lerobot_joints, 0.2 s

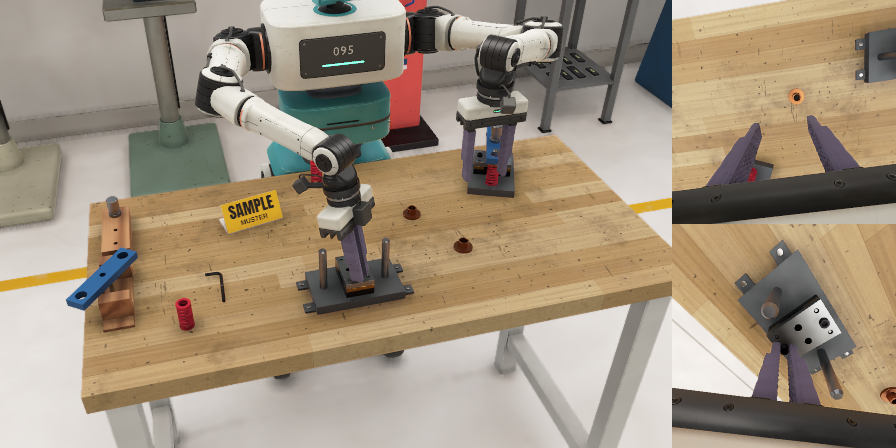R joints 100 15 -107 58 -73 71 -6, 626 -88 73, 14 15 -98, -72 70 0, 12. L joints 101 37 -83 84 -82 105 -131, 510 210 188, 0 0 -100, 2 -100 0, 68. Torso joints 370. Base. Camera 1651 -368 976, -78 18 -59, 23 97 -1
{"right_j1.pos": 99.6, "right_j2.pos": 15.2, "right_j3.pos": -107.2, "right_j4.pos": 57.7, "right_j5.pos": -72.8, "right_j6.pos": 71.4, "right_j7.pos": -6.0, "right_grip.pos": 9, "left_j1.pos": 101.5, "left_j2.pos": 37.2, "left_j3.pos": -83.1, "left_j4.pos": 84.0, "left_j5.pos": -82.2, "left_j6.pos": 104.8, "left_j7.pos": -130.7, "left_grip.pos": 53, "t1.pos": 369.8, "forward.pos": 0.0, "left.pos": 0.0, "turn_left.pos": 0.0}

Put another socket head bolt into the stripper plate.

{"right_j1.pos": 99.3, "right_j2.pos": 15.1, "right_j3.pos": -107.2, "right_j4.pos": 57.6, "right_j5.pos": -72.9, "right_j6.pos": 71.2, "right_j7.pos": -6.1, "right_grip.pos": 6, "left_j1.pos": 101.5, "left_j2.pos": 37.1, "left_j3.pos": -83.1, "left_j4.pos": 83.9, "left_j5.pos": -82.2, "left_j6.pos": 104.8, "left_j7.pos": -130.7, "left_grip.pos": 53, "t1.pos": 369.8, "forward.pos": 0.1, "left.pos": 0.0, "turn_left.pos": 0.0}
